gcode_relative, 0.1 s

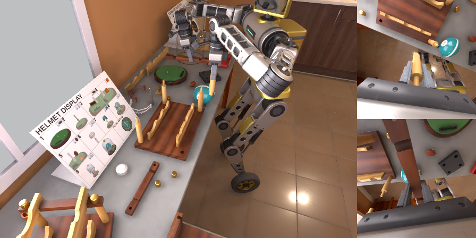R 385 -40 236, -25 8 -96, -29 -96 0, 25. L 330 230 290, 0 0 -100, -27 -96 0, 23. Base. Camera 550 1035 785, -7 -74 -67, -100 9 0

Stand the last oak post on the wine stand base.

T1 G91 G1 X6.4 Y22.0 Z-2.1 A-0.1 B-0.2 C-1.1 S0.4
T2 G91 G1 X0.0 Y0.0 Z0.0 A0.0 B0.0 C0.0 S0.1
